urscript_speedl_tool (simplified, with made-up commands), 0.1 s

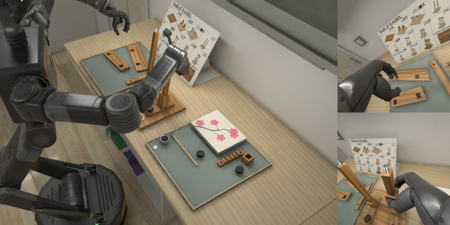R 5 780 1066, -49 74 46, 82 22 52, 28, tips 16 26 124, 24 69 125, 6 69 125, -10 43 56, -22 42 51. L -237 796 1391, 0 100 0, -69 0 -73, 32, tips 15 -23 124, 24 -70 125, 6 -70 125, -10 -40 66, -21 -39 59. Base. Camera 1887, 0 70 71, 100 0 0

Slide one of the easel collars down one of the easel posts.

right: speedl(in_tool([-0.079, -0.001, 0.095, 0.00, 0.00, 0.00]), a=5)
right: rq_move(221)
right: set_thumb([0.000, 0.000, 0.000])
right: set_index([0.000, 0.000, 0.000])
right: set_middle([0.000, 0.000, 0.000])
right: set_ring([0.000, 0.000, 0.000])
right: set_little([0.000, 0.000, 0.000])
left: speedl(in_tool([0.000, 0.000, 0.000, 0.00, 0.00, 0.00]), a=5)
left: rq_move(169)
left: set_thumb([0.000, 0.000, 0.000])
left: set_index([0.000, 0.000, 0.000])
left: set_middle([0.000, 0.000, 0.000])
left: set_ring([0.000, 0.000, 0.000])
left: set_little([0.000, 0.000, 0.000])
set_base([0.000, 0.000, 0.00])
